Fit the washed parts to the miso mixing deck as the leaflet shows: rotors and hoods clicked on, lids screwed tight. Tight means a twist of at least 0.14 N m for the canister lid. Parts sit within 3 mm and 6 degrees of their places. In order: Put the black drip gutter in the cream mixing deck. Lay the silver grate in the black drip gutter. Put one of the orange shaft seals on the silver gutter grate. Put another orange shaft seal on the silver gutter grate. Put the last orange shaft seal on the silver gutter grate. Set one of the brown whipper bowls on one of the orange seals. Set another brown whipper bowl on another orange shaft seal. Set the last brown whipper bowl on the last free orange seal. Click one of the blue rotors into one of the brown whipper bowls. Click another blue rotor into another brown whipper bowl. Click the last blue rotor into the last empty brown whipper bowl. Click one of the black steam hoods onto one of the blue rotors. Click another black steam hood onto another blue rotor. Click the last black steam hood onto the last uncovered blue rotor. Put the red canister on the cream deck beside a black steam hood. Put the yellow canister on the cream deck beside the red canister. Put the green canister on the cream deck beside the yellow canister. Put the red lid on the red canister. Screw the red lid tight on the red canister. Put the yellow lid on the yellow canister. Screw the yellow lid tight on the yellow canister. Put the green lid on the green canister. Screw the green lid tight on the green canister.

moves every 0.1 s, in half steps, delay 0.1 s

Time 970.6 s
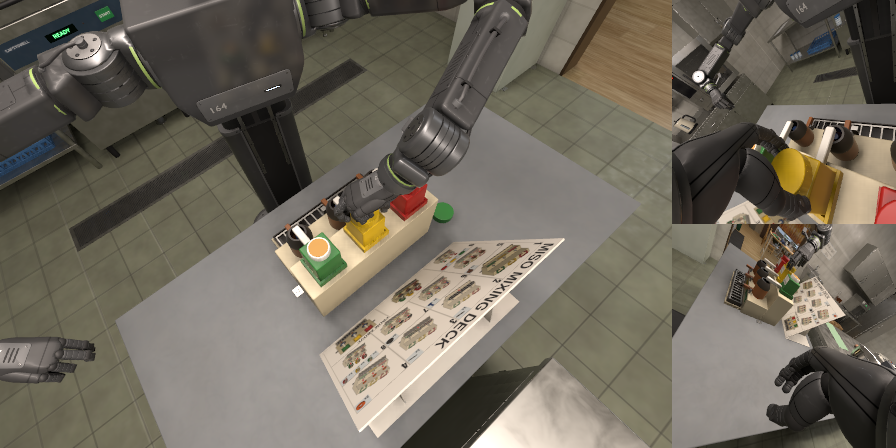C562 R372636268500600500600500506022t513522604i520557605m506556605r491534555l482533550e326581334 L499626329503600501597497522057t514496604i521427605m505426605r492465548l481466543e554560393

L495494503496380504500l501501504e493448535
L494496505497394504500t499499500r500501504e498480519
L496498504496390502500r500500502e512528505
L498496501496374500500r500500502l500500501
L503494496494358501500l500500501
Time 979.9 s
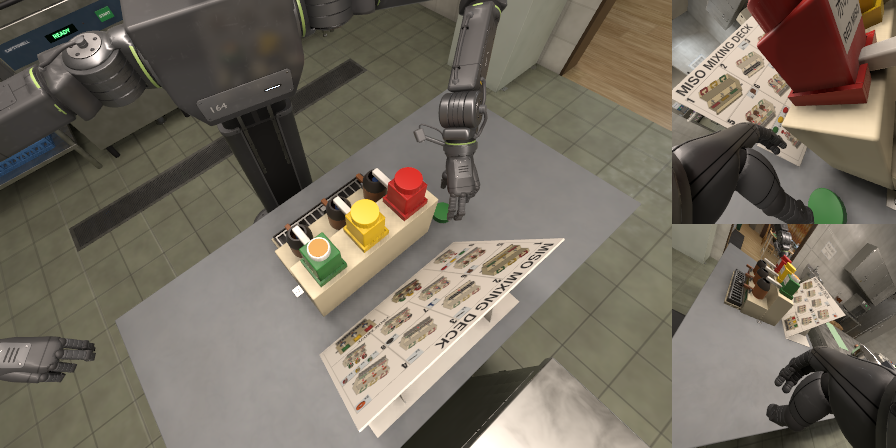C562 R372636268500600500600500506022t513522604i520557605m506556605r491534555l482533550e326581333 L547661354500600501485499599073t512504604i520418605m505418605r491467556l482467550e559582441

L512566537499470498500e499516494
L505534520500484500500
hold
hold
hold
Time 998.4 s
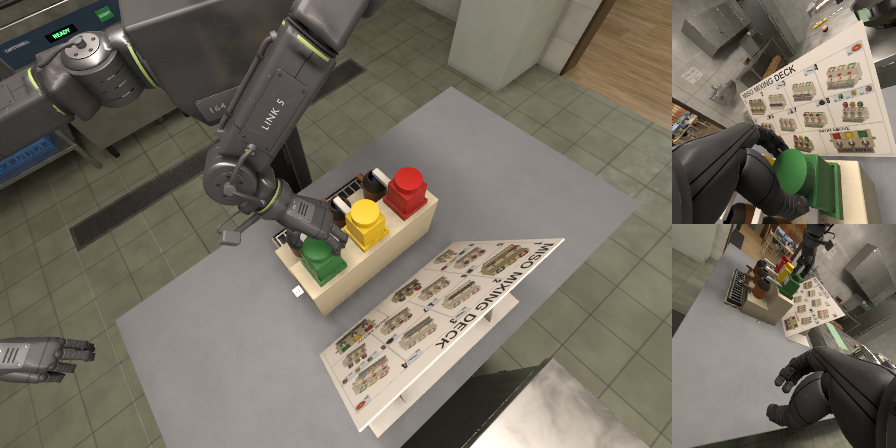C562 R372636268500600500600500506022t513522604i520557605m506556605r491534555l482533550e326581334 L478625312500600499402500519056t512495604i520427605m505427605r492467555l482467550e502538357

L502498504500522500500t500495500i500505500m500505500
L502498504500558500500
L502500504500596500500t500495500i500505500m500505500e545478531
L502500504500626500500t500499500i500501500m500501500e589496539
L500500504500638500500t501490499i500505500m500504499l501500499e625524545
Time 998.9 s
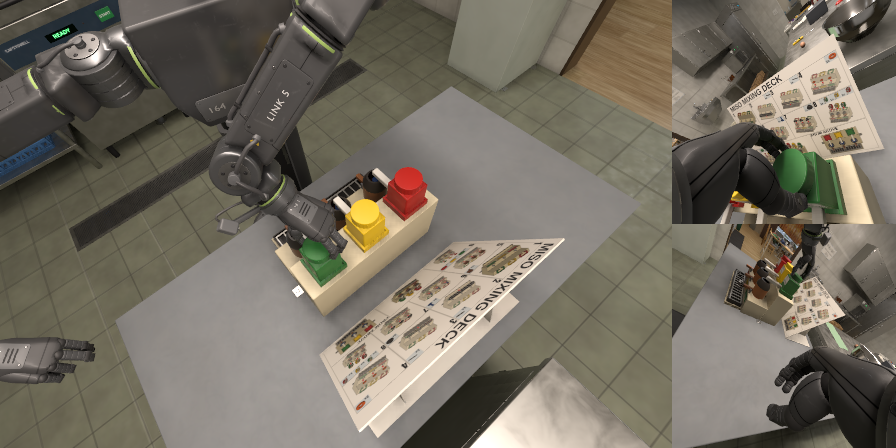C562 R372636268500600500600500506022t513522604i520557605m506556605r491534555l482533550e326581334 L478625312500600500407500537050t512492604i520430605m505430605r492467555l482467550e505536360

L500498504500640500500t501480497i499509499m500508498r500500498l501500498
L502500504500642500500t501475496i499513499m500512498
L500500504500642500500t501477496m500512498r500500497l501500498
L501500506501640502500t501476495i499515498m500514497l501500498e596540557
L501500506499628503500r500500498e574538546
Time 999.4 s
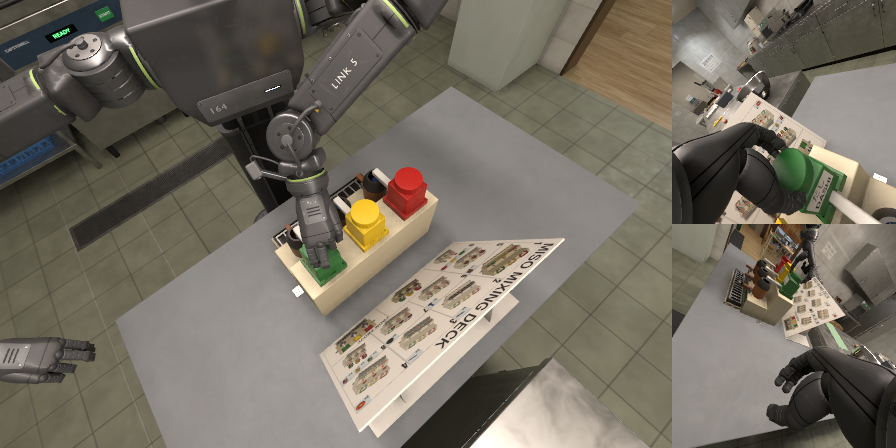C562 R372636268500600500600500506022t513522604i520557605m506556605r491534555l482533550e326581334 L478625312501600501488499599046t512489604i520430605m505431605r492467553l483467548e529541371

L502500504499612503500r500500498l500500498e551530530
L501500502499602503500e546554515
L503500501499600503500t503476495r500500498l500500498
L503500501499602503500
L504500503502612504500
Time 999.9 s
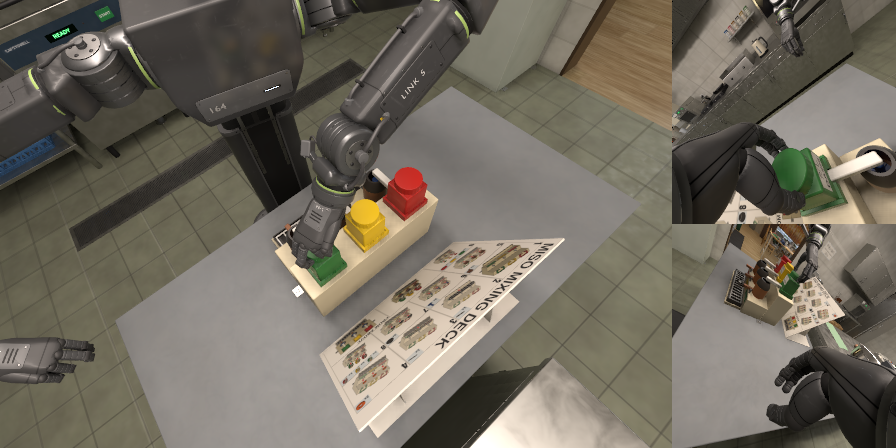C562 R372636268500600500600500506022t513522604i520557605m506556605r491534555l482533550e326581334 L478625312502600500565498576046t512489604i520431605m505431605r492467550l482467545e541550377

L502500504502624504500r500499499l500499499
L501500506502634504500e474594444
L501500506502640504500
L501498506502622504500e438534430
L501498506504582503500r500499499l500499499
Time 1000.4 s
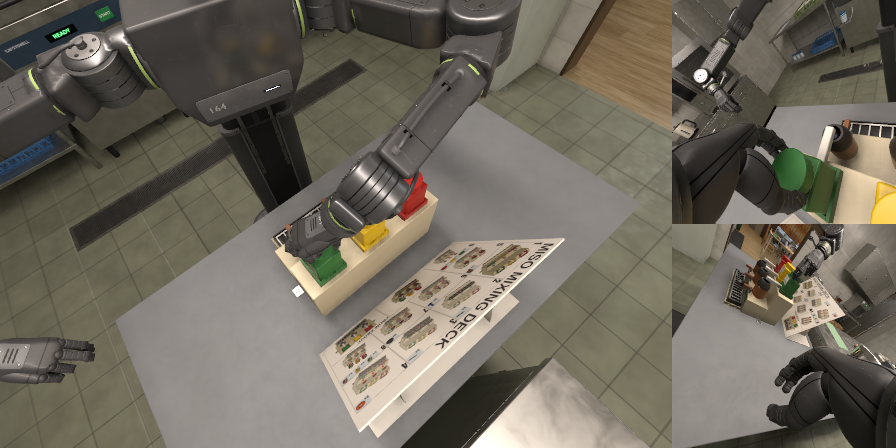C562 R372636268500600500600500506022t513522604i520557605m506556605r491534555l482533550e326581334 L478626311501600499600499499046t512489604i520431605m505431605r492466549l482466544e542571370

hold
hold
hold
Lr499499499l500499500
Lt502480497i499511499m500510498
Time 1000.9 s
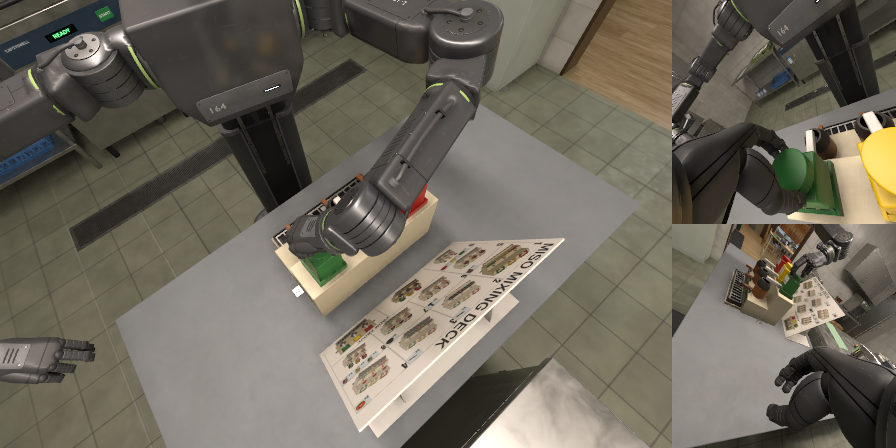C562 R372636268500600500600500506022t513522604i520557605m506556605r491534555l482533550e326581334 L478625312500600500593500464046t512490604i520431605m505432605r492465548l482465543e536573364

L499500503500502500500t501492500i499504500m500504500r500499500l500500499
L499500503500504500500t500501500i500499500m500499500r501501501l500501500e494494496
Lt500501500e494492496
L502500504500494500500t500501500i500498500m500498500
L502500504500454500500t500501500i500497500m500498500
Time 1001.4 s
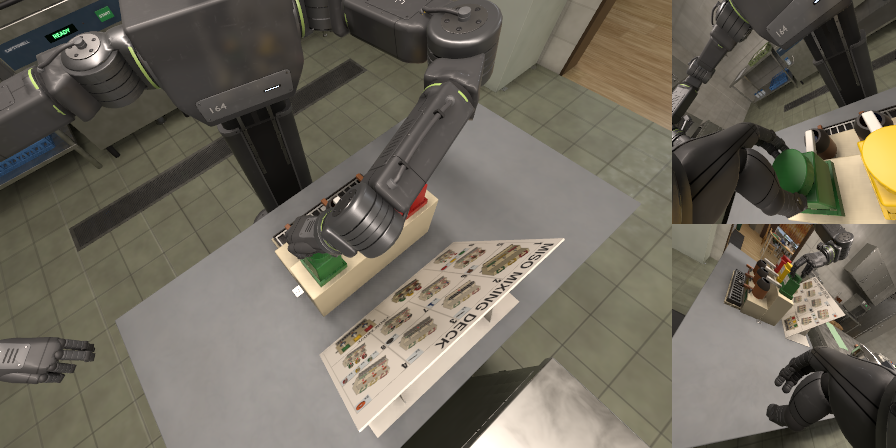C562 R372636268500600500600500506022t513522604i520557605m506556605r491534555l482533550e326581334 L478625312500600501593500463050t512492604i520430605m505430605r492466548l482466543e536572363

L502500504499410498500t500503500i500496500m500496500e548474552
L503498505497376499500i500497500m500496500e553448565
L503496505498364501500i500499500m500498500
L500496504497370504500t501501500i500501500r499500503l500500501e515398553
L497494504497382504500m500501500l501501504
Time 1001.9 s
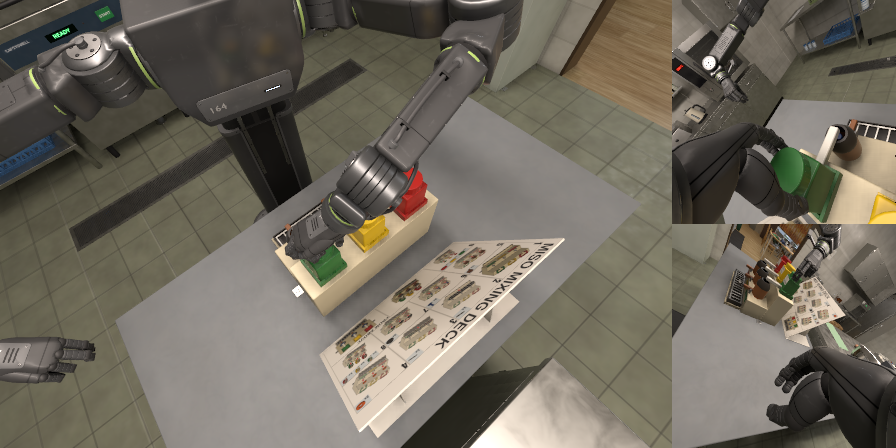C562 R372635268500600500600500506022t513522604i520557605m506556605r491534555l482533550e326581334 L479626312502600501595497531057t512495604i520426605m505426605r492466548l482466543e543565372

L496496502496396504500t501500500r499499504
L499496503497416504500r500500504l500501502e389338497
L501496506497434504500t500499500r500501504l500500501e382364492
L502496508501448502500l500500501
L502496508501452502500
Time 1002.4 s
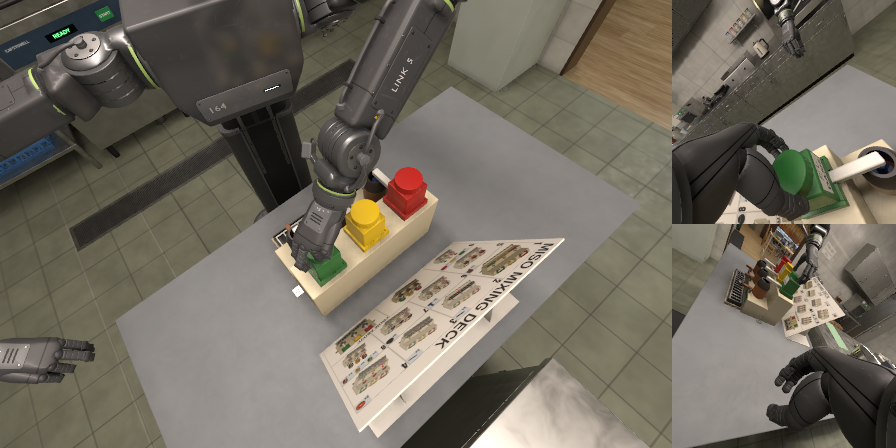C562 R371636268500600500600500506022t513522604i520557605m506556605r491534555l482533550e326581334 L478626311501600500557500582056t513495604i520427605m505427605r492466554l482467547e530536375

L504498504501454502500r500500501l500500501
L505498502498452501500l500500501e541548497
L503498501497430499500l500500501e530554485
L498498501497400499500l500500501
L498496501497374499500l500500501e458520447
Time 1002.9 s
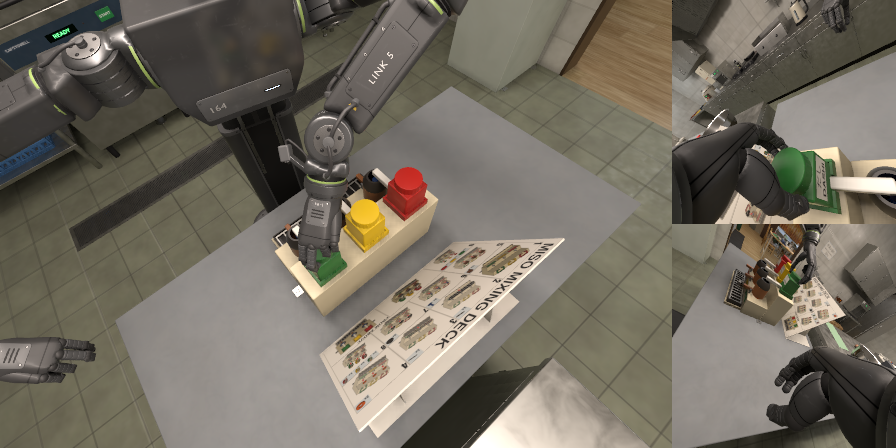C562 R372636268500600500600500506022t513522604i520557605m506556605r491534555l482533550e326581334 L478626312500600501521499598055t513495604i520427605m505427605r492466556l482467548e533540375

L498496501497362499500l500500501
L499498503497356499500e397490433
L500500504499356498500l501500501e378478438
L500500504499356498500e356466449
L500498504499356498500
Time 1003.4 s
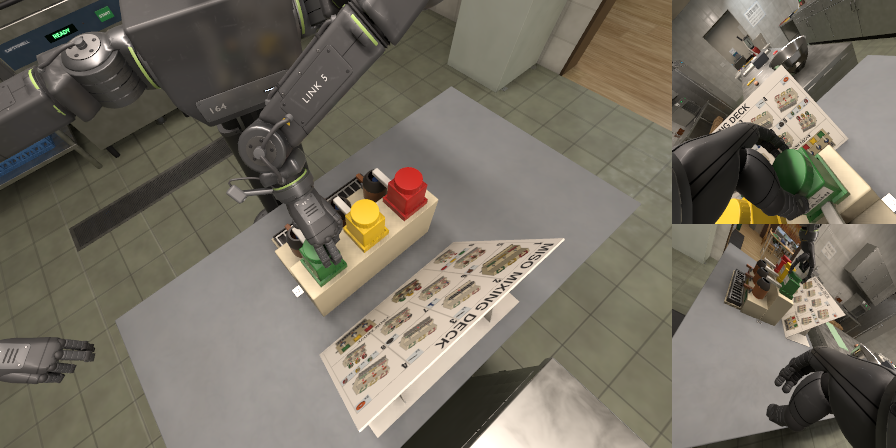C562 R372636268500600500600500506022t513522604i520557605m506556605r491534555l482533550e326581334 L478626312499600500430499572055t513495604i520427605m505427605r492466556l482467550e519541363

L500496504499386498500e405498467
L498498505502432499500
hold
hold
L502498504500498500500
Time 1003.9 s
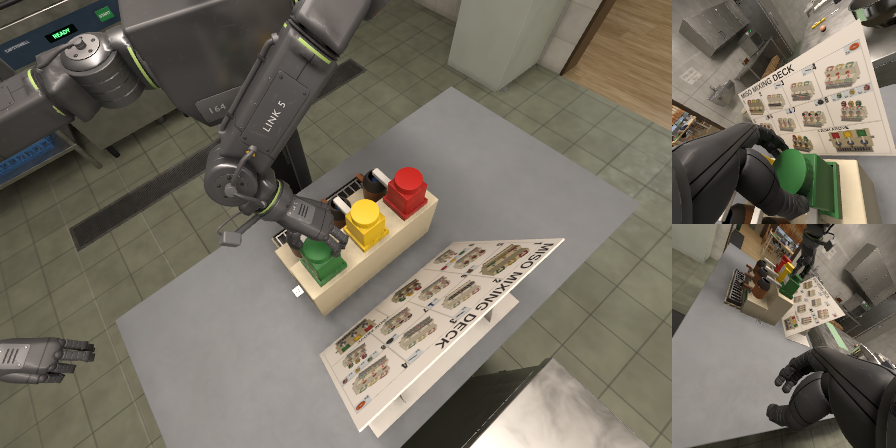C562 R372636268500600500600500506022t513522604i520557605m506556605r491534555l482533550e326581334 L478626312500600500402500520055t513495604i520427605m505427605r492466556l482467550e502539357

hold
L499498503500502500500t500496500i500504500m500504500
L499500503500510500500t500495500i500505500m500505500
L501500502500528500500t500495500i500505500m500505500
L504500503500566500500t500501500i499500500m500502500e526482521
L502500504500602500500t500493500i499504500m500503500r500500499
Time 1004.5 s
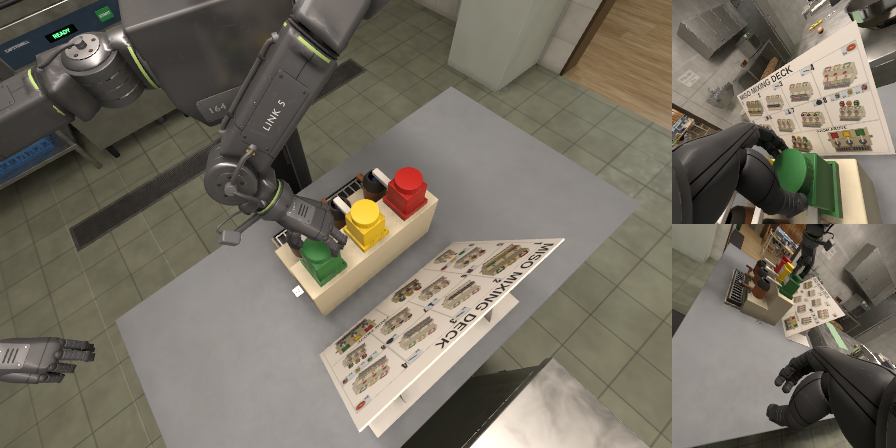C562 R372636268500600500600500506022t513522604i520557605m506556605r491534555l482533550e326581334 L478626312500600500403500524050t513492605i520430605m505430605r492466556l482467550e502539358

L500498504500628500500t501483498i499508500m500506499r500500498l500500498e599504538
L500498504500638500500t501474496i499512499m500510498r500500497e631528544
L502498504498642501500i499513498m500511497
L502498504498642501500t501476495i499515498m500513497r500500498l500500498e615526561
L500498504498644501500r500500498e605532562
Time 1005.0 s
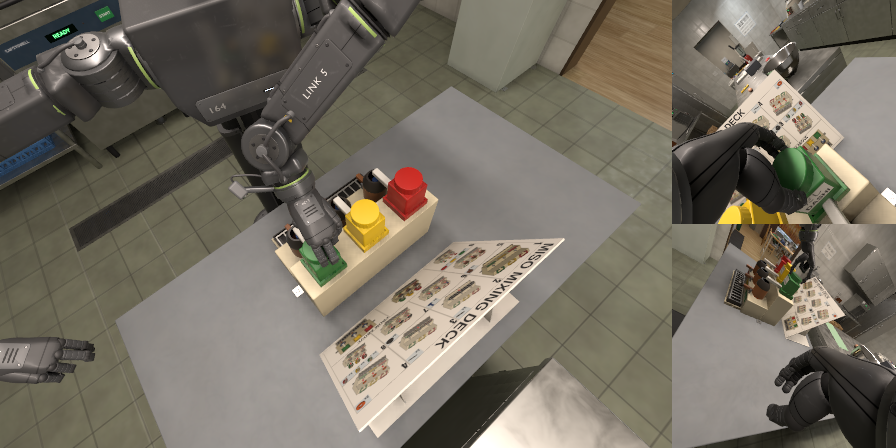C562 R372636268500600500600500506022t513522604i520557605m506556605r491534555l482533550e326581334 L478626312500600501454499589046t513489605i519430605m505431605r492467553l482467548e521539366

L501498506500638500500r500500498l501500498e593540556
L501500506499624503500t501476495r500500498l501499498e569534544
L502500504499608503500e543526528
L501500502499598503500r500500498l500500498e543554514
L500498500499598503500e556608505
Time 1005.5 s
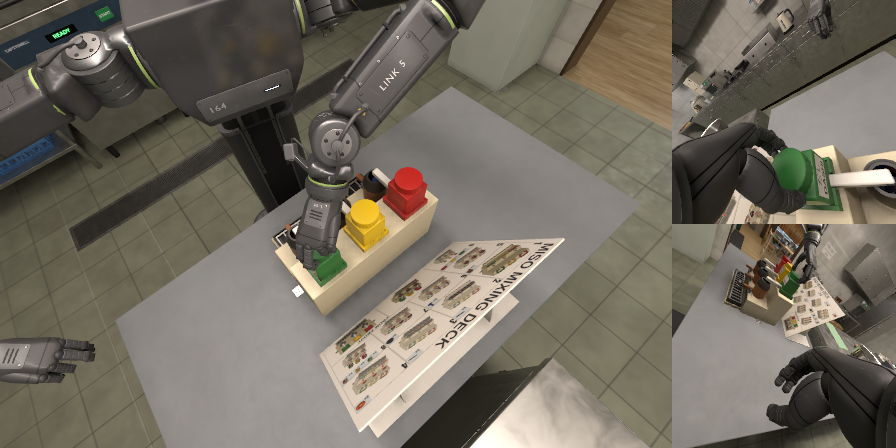C562 R372636268500600500600500506022t513522604i520557605m506556605r491534555l482533550e326581334 L478626312501600501544498590046t512489605i520430605m504431605r492467551l483466545e538545376

L503500501499604503500e555642497
L504500503500590504500r500499498l500499499
L503498505500560504500
L500498504
hold
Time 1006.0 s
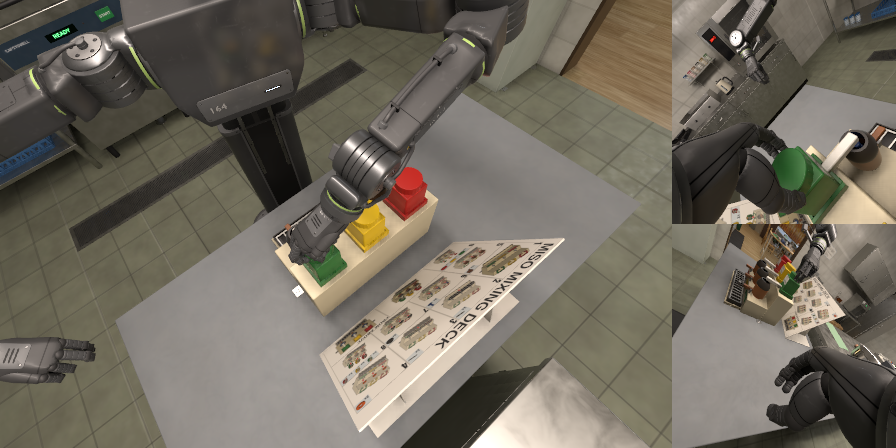C562 R372636268500600500600500506022t513522604i520557605m506556605r491534555l482533550e326581334 L478626312501600500589500546046t512489605i520431605m504431605r492466548l482466543e546565376

Lr499499499l500499499
hold
L502498504500504500500
L502500504500522500500
L502500504500544500500
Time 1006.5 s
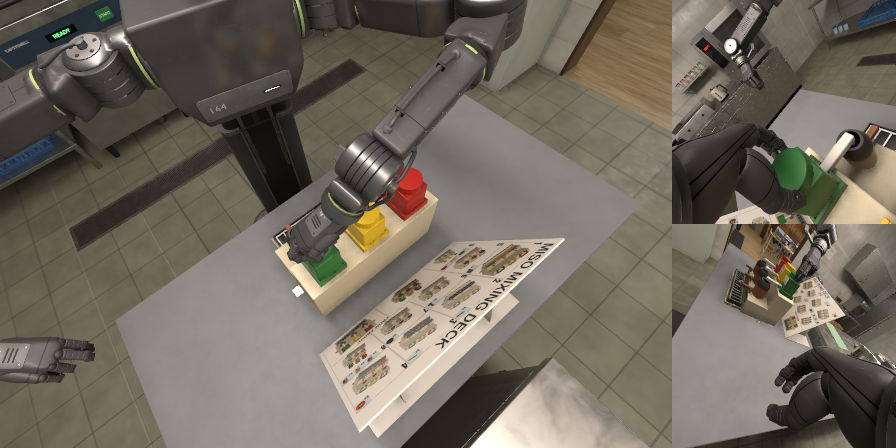C562 R372636268500600500600500506022t513522604i520557605m506556605r491534555l482533550e326581334 L478626312500600500591500542046t513489605i520431605m504431605r491465547l482465543e546567376

L502500504500560500500
L500500504500568500500
L500500504500570500500e469528460
L500500504500570500500
L501500506500570500500t497476495r500499500e462510459
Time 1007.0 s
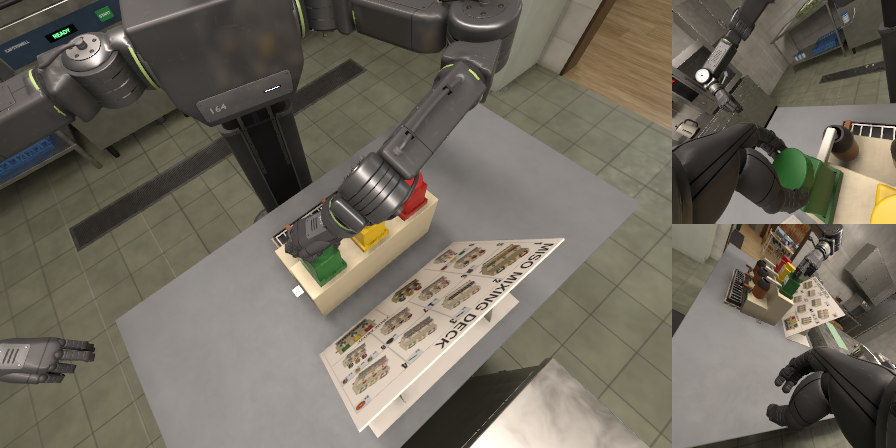C562 R372636268500600500600500506022t513522604i520557605m506556605r491534555l482533550e326581334 L478626312500600500600500505046t515489605i519430605m504432605r491465547l482464542e543573371

L501500506500568500500e456496457
L501500506500550500500t492475494m502510498
L503498505500492500500e504506504
Lt485475494i502515498e513506512
L504498507t483475494m503507499
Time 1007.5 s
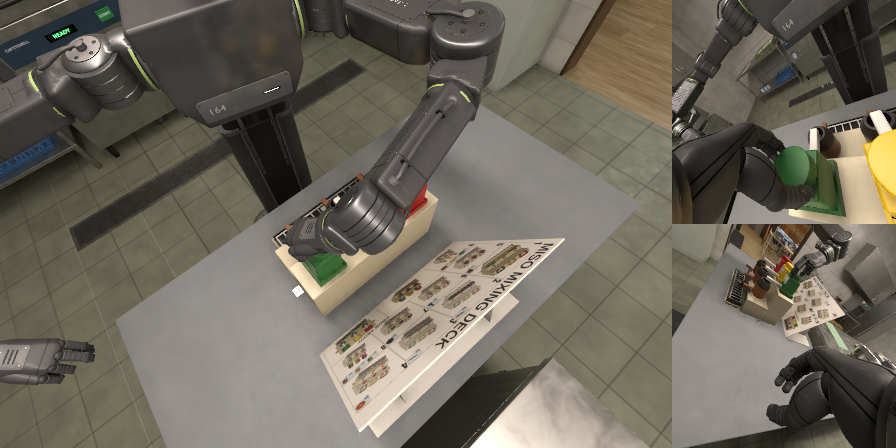C562 R372636268500600500600500506022t513522604i520557605m506556605r491534555l482533550e326582334 L478626311500600500596500471044t523490604i517430605m503435604r491464547l482464542e538574365

hold
Lt487475494i502515498m503510498
Lt494482497i501511499m501508498
Lt496494500i500504500m501503500
L501496506t500501500i499499500m499499500
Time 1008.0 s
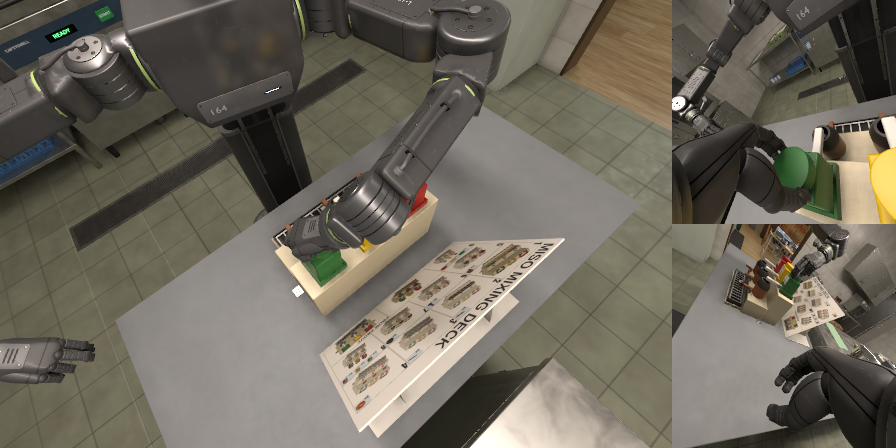C562 R372636268500600500600500506022t513522604i520557605m506556605r491534555l482533550e326582334 L478626311500600500598500482046t518490605i519430605m503433605r491464547l482464542e540574367

Li499498500m500498500
Lt500501500i500498500m500497500
L502498504t499502500i500498500m500497500
Lt499507500i500495500m500495500r500501501l500501501
Lt497507500i501494500m501494500r500502503l501502502
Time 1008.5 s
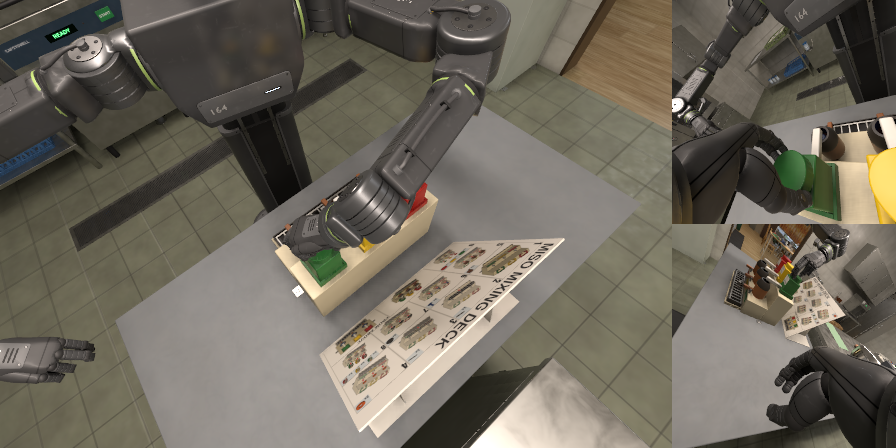C562 R372636268500600500600500506022t513522604i520557605m506556605r491534555l482533550e326582334 L478625312500600499598500480051t518492605i518427605m503430605r491464547l482464542e539574367

Lt496504500i501497500m502495500r500501505l500501503
L501490502i502501500m502498500r500501504l501502504
L501476502t497499500l500501505
L500462509r500500502
L499458521500498500500r500500502
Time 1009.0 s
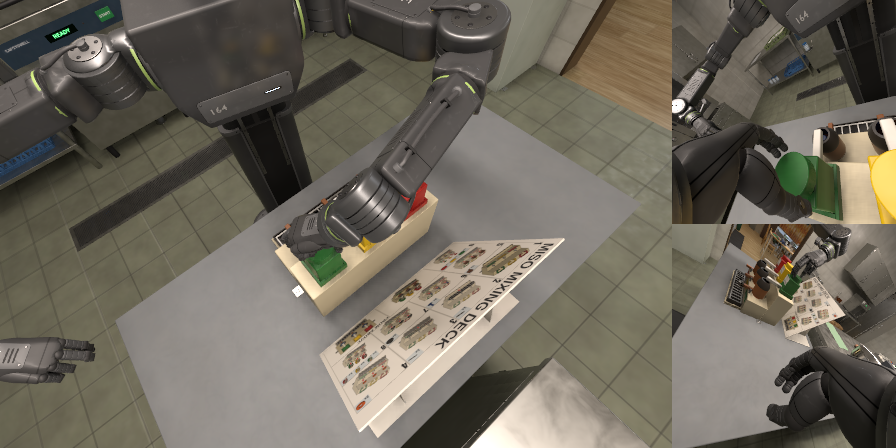C562 R372636268500600500600500506022t513522604i520557605m506556605r491534555l482533550e326582334 L478623311500600499598500480061t513498605i520424605m505424605r492466552l482467548e539574367

L495458547
L488460580500496500500r500500502l500500501
L482462612500494500500e546468560
L479462638500492500500r500500502e550464573
L477462650501492502500r500500501e549464581
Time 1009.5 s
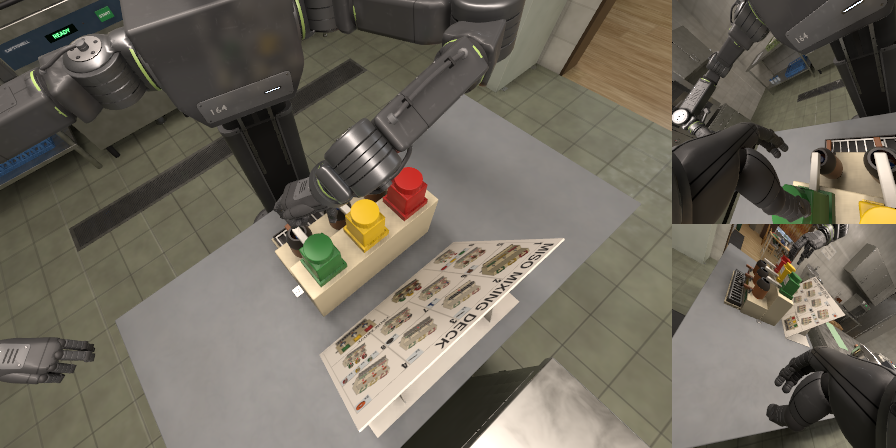C562 R372636268500600500600500506022t513522604i520557605m506556605r491534555l482533550e326582334 L476615325501600499598499483060t513497605i520424605m505424605r492466555l482467550e544569373

L477464650503492501500l501500500
L479468629503492501500
L485476599
L491486563
L495492534
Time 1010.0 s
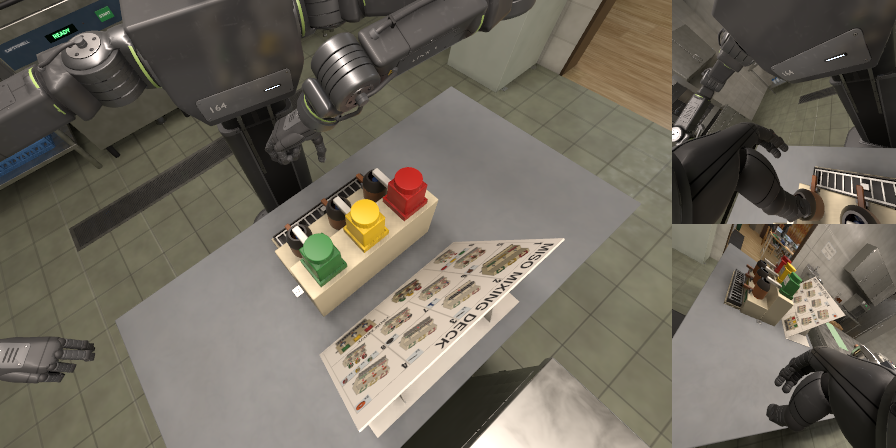C562 R372636268500600500600500506022t513522604i520557605m506556605r491534555l482533550e326581334 L471608350501600499599499488060t513497605i520424605m505424605r492466555l482467550e553563389

hold
hold
L502500504
L502500504
hold
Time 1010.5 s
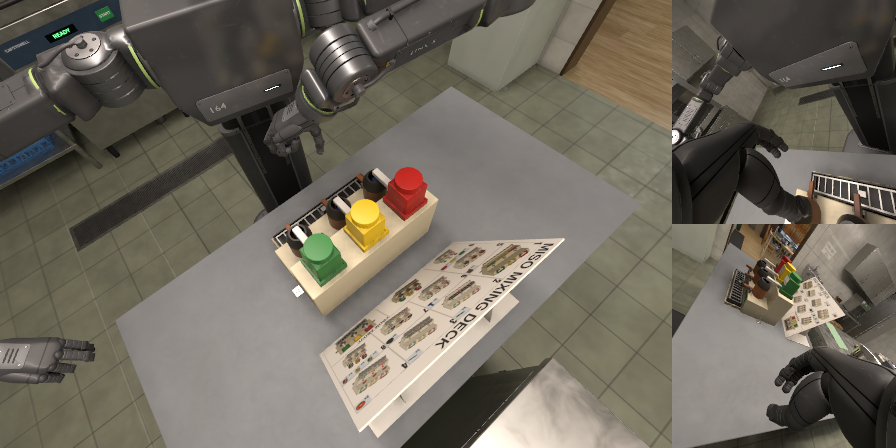C562 R372636268500600500600500506022t513522604i520557605m506556605r491534555l482533550e326581333 L471608353500600500599500488060t513497605i520424605m505424605r492466555l482467550e554563390

hold
hold
hold
hold
hold
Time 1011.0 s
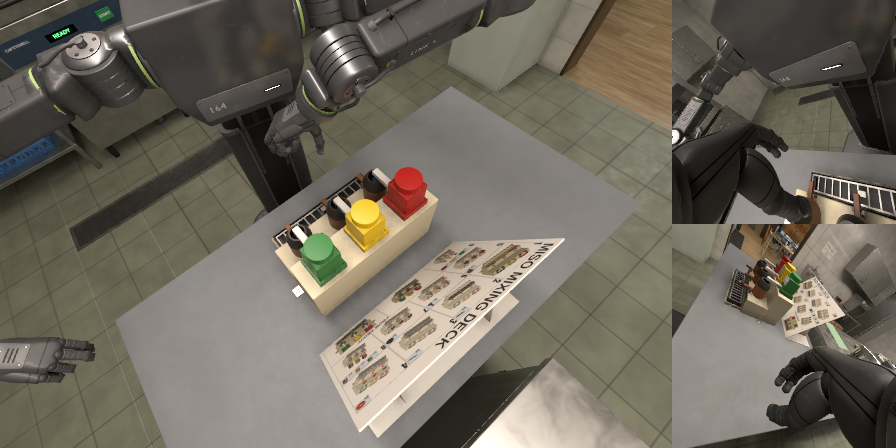C562 R372636268500600500600500506022t513522604i520557605m506556605r491534555l482533550e326581334 L471608353500600500599500488060t513497605i520424605m505424605r492466555l482467550e554563390

done
